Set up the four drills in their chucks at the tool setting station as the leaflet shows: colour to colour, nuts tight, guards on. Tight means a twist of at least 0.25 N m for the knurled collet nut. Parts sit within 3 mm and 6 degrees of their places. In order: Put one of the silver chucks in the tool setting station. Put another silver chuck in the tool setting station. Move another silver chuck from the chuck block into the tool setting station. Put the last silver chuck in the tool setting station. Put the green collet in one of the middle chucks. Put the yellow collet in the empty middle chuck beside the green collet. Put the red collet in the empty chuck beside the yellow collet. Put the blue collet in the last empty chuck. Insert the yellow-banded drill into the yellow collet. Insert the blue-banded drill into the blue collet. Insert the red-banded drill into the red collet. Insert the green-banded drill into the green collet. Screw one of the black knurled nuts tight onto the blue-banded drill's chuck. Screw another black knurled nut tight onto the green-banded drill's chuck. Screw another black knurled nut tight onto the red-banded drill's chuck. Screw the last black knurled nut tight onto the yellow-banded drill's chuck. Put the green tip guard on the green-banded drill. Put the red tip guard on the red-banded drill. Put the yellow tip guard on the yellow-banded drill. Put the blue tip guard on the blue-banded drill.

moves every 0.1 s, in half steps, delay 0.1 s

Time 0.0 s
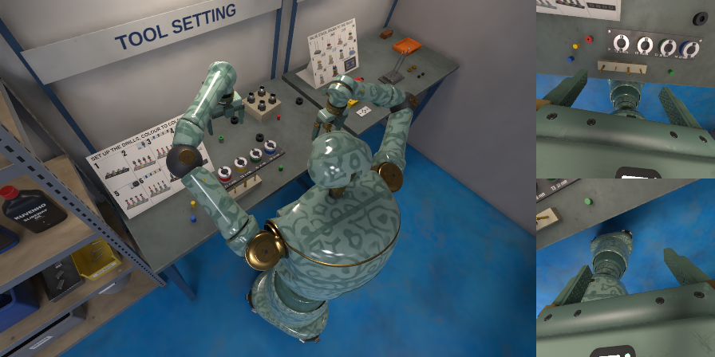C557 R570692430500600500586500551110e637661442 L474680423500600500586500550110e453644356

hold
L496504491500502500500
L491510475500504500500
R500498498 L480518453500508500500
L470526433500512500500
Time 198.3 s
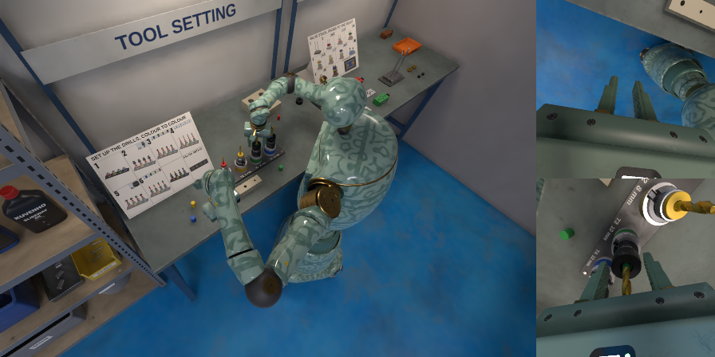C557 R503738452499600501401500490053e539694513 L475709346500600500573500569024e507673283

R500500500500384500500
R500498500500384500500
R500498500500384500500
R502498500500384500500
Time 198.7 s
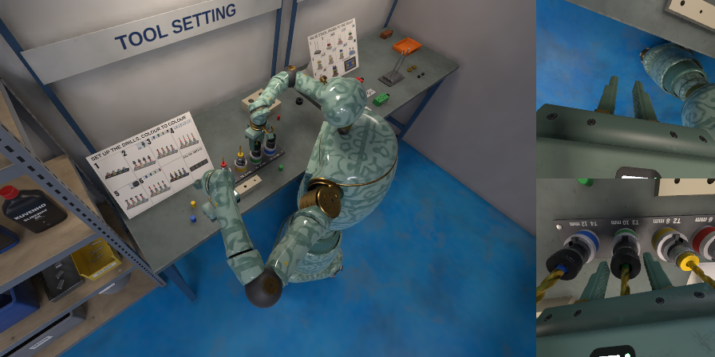C557 R503738452499600500445500417053e539687514 L475709346500600500573500569024e507673283

R502498500500384500500
R500498500500384500500
R500498502500384500500
R500498502500384500500
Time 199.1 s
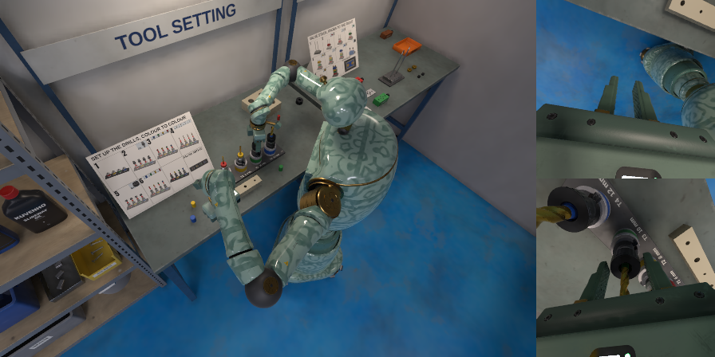C557 R503738452499600500530500405053e539680514 L475709346500600500573500569024e507673283

R502500500500384500500
R502500500502384500500
R500498500502384500500
R500498500500384500500e502484500
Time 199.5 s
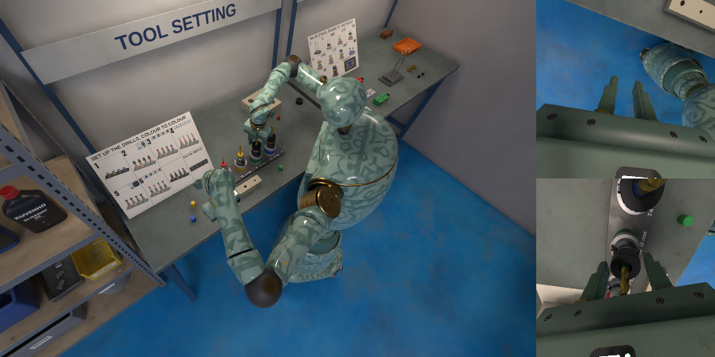C557 R503738452500600500593500464053e539674514 L475709346500600500573500569024e507673283

R502498500500384500500
R502498502500384500500
R500498500502384498500
R500500500502384500500
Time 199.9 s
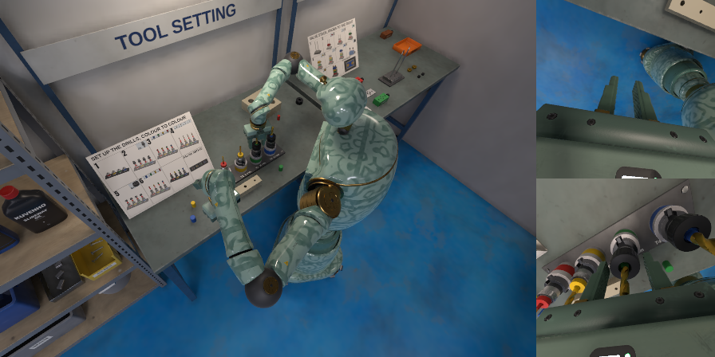C557 R503738452500600499587501550053e539669513 L475709346500600500573500569024e507673283

R500500500500384500500
R502500502500390498500
R500498502502412500500
R500498500502438500500
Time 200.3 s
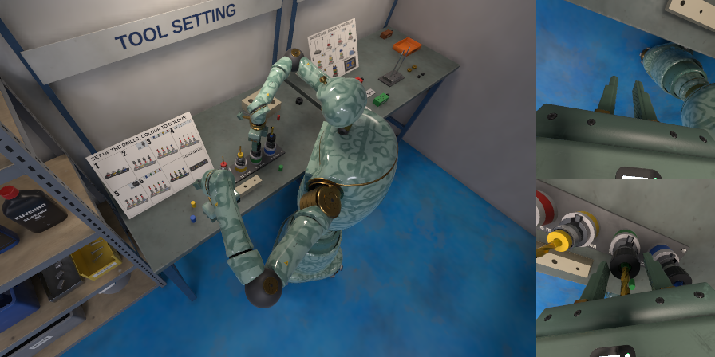C557 R503738452500600500518500598053e539665512 L475709346500600500573500569024e507673283

R500498498500468500500
R502500500500490500460
R502500502500500500460
R502498500500502500460
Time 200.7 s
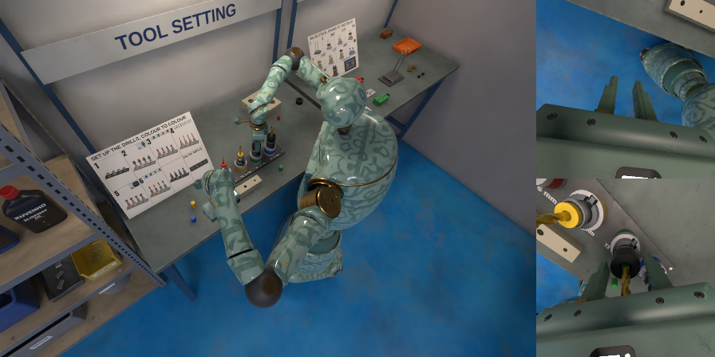C557 R503738452500600500488500599053e539664511 L475709346500600500573500569024e507673283

R500498500500502500490
R500498500500500500490
R500498502500500500490
hold
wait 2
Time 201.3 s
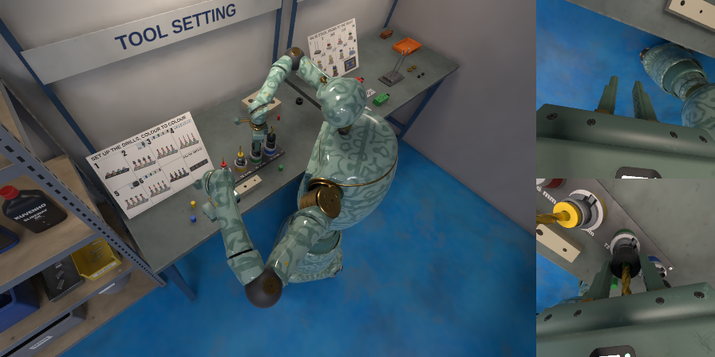C557 R503738452500600500489500599042e539664511 L475709346500600500573500569024e507673283

hold
R502498500500550500500
R502498500500598500500
R502498500498614500500
R502498500498616502500
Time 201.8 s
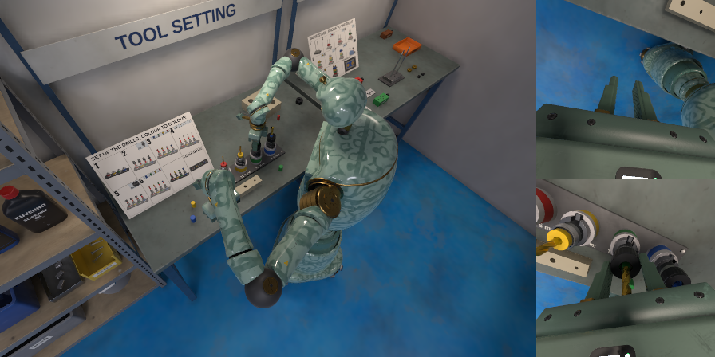C557 R503738452501600500535500593042e539665511 L475709346500600500573500569024e507673283

R502498500498616502500
R500500500498616500500
R500500500498616500500
R500500500498616502500e502530508
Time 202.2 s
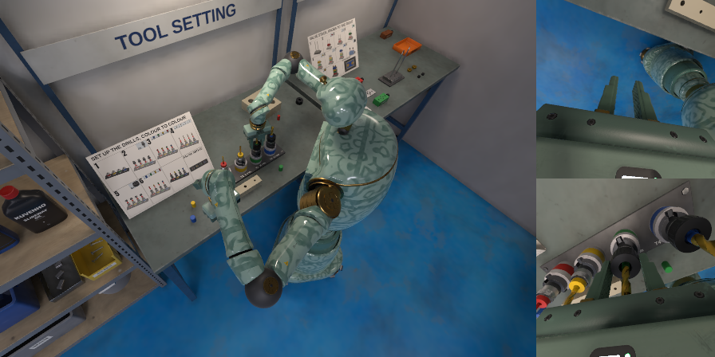C557 R503738452500600499595500531042e539669513 L475709346500600500573500569024e507673283

R502500500500616502500
R500500500498616502500
R500500500498618502500
R500500500500616500500
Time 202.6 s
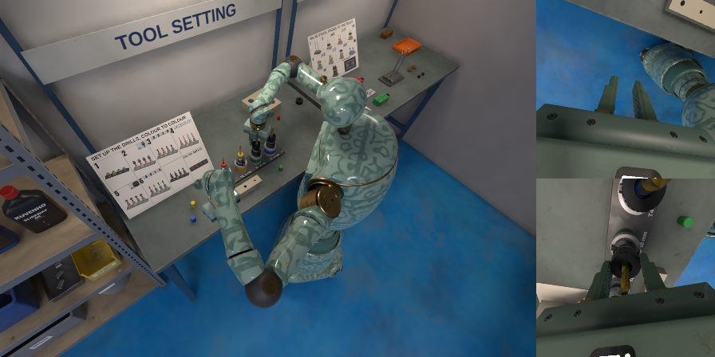C557 R503738452499600499584500446042e539675514 L475709346500600500573500569024e507673283

R502500500500616500500
R502500500500616502500
R502500500500616502500
R502500500500616500500
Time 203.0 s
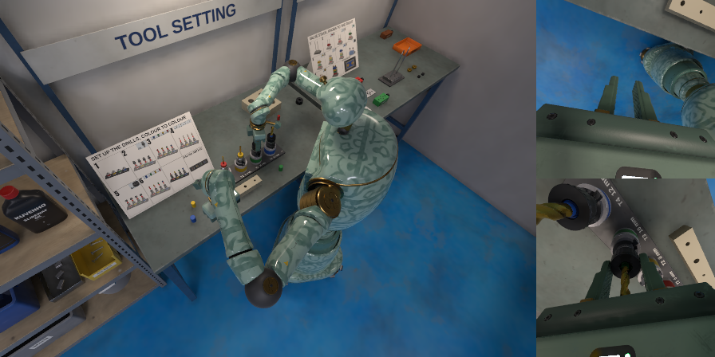C557 R503738452499600500511500401042e539681514 L475709346500600500573500569024e507673283

R502500500500616500500
R502500500500616500500
R502500500500616500500
R504500499500616500500e499538496
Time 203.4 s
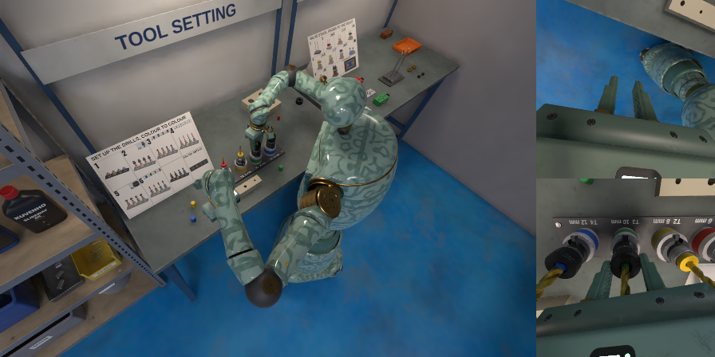C557 R503738452499600501430499429042e539687514 L475709346500600500573500569024e507673283

R504500499500616500500
R504500499498612500500
R504500499498590498500
R504500497500562498514
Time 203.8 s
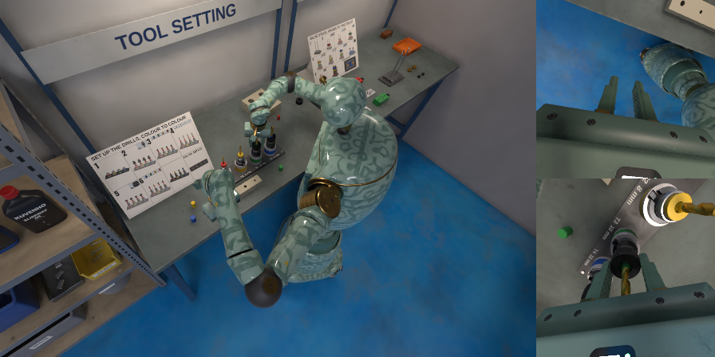C557 R503738452499600501400499506042e539694513 L475709346500600500573500569024e507673283

R502498498500532500510
hold
hold
hold
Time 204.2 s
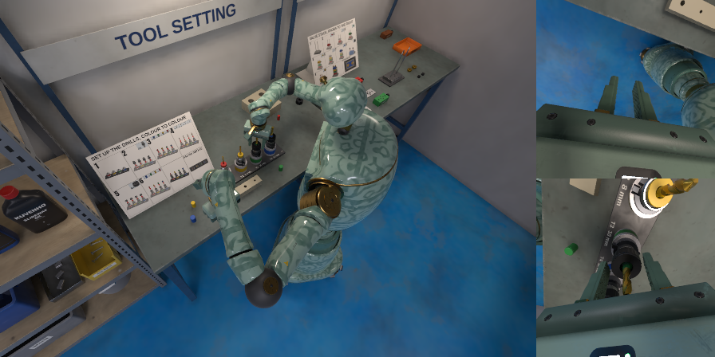C557 R503738452499600501404499527052e539697512 L475709346500600500573500569024e507673283

hold
R502500500500450500500
R502500500502402500500
R500498502502386500500
R500498502500384500500
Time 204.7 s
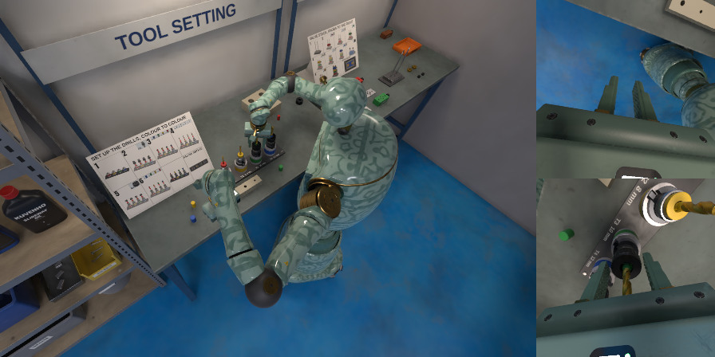C557 R503738452499600501400499490052e539693513 L475709346500600500573500569024e507673283

R500500500500384500500
R500500500502384500500
R500498500502384500500
R500498500500384500500e503478504
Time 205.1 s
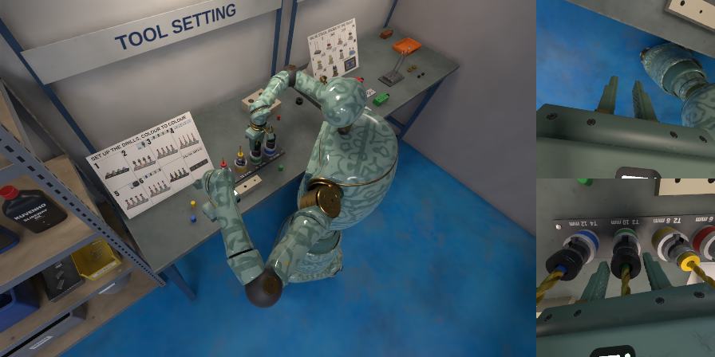C557 R503738452499600501445500416052e539686514 L475709346500600500573500569024e507673283

R502498500500384498500
R502498500500384498500
R500498500500384500500
R500498500500384500500
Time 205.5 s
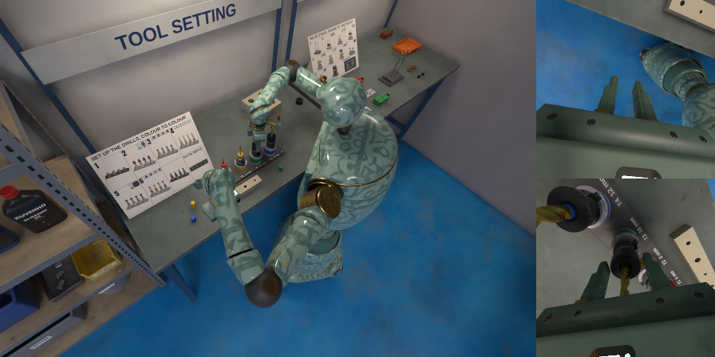C557 R503738452499600500530500405052e539680514 L475709346500600500573500569024e507673283

R502498502500384500500
R502500502500384500500
R500500500502384500500
R500498500502384500500
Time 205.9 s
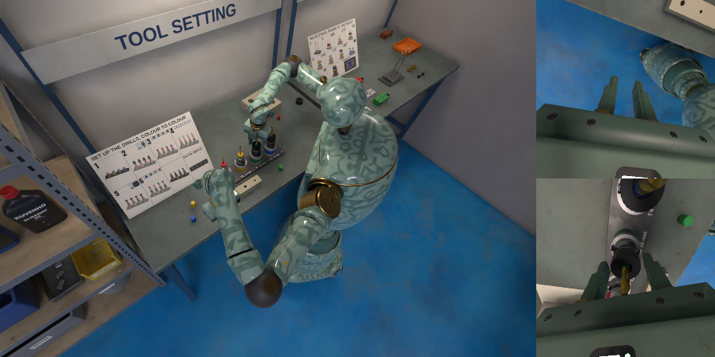C557 R503738452500600499593500464052e539674514 L475709346500600500573500569024e507673283

R502498500500384500500
R502498500500384500500
R500498502500384500500
R500500500502384498500
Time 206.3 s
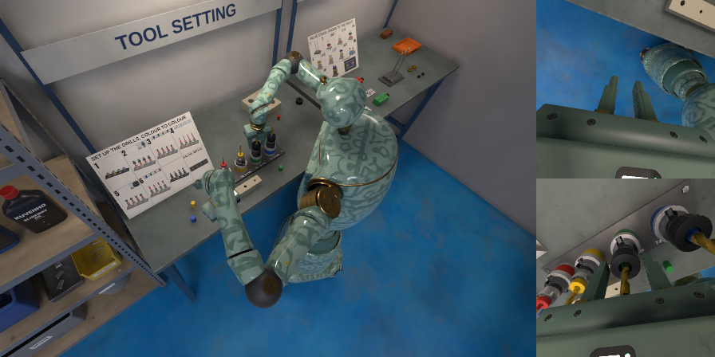C557 R503738452500600499587501550052e539669513 L475709346500600500573500569024e507673283

R500500500502384500500
R500498500500388500500
R502498502500412500500
R502498502502440500500
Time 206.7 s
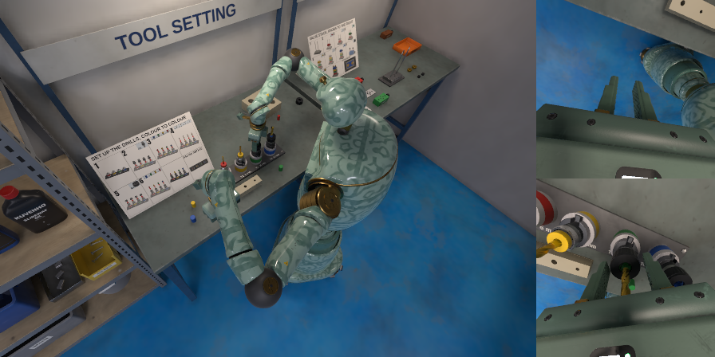C557 R503738452500600500517500599052e539664511 L475709346500600500573500569024e507673283

R502500500502468500500
R500500498500490500460
R500500500500500500460
R500498500500502500460
